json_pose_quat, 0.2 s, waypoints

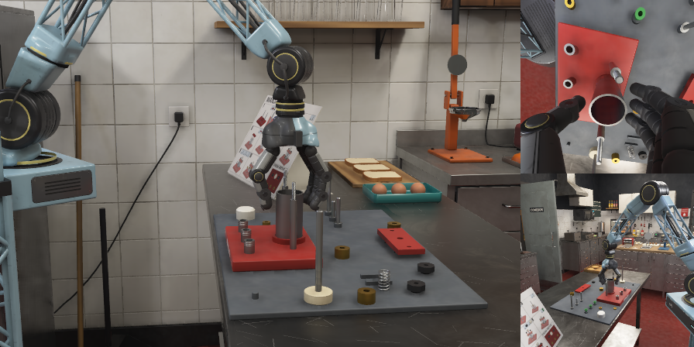R 438 -479 129, 0 0 -100, 90 -43 0, 77, tips 0 -50 176, 30 47 178, 0 50 178, -30 46 178. Base. Camera -505 -1506 465, 63 75 -20, 77 -64 0
{"arm": {"position": [0.438, -0.479, 0.129], "rotation": [0.000, 0.847, 0.532, 0.000], "gripper": 0.077, "thumb": [0.000, -0.050, 0.176], "index": [0.030, 0.047, 0.178], "middle": [0.000, 0.050, 0.178], "ring": [-0.030, 0.046, 0.178]}, "base": [0.000, 0.000, 0.000]}

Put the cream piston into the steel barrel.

{"arm": {"position": [0.437, -0.479, 0.137], "gripper": 0.073, "thumb": [0.000, -0.049, 0.176], "index": [0.030, 0.046, 0.178], "middle": [0.000, 0.047, 0.178], "ring": [-0.030, 0.047, 0.178]}}
